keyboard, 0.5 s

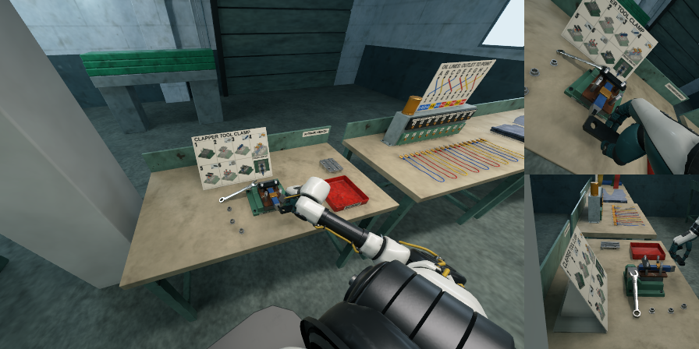R 123 589 481, 0 100 0, -28 0 96, 23, tips 15 27 124, 23 65 125, 7 65 125, -10 43 56, -22 42 51. Base. Camera 1568, 0 65 76, 100 0 0

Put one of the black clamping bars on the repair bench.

> d3 f92 s5 x15
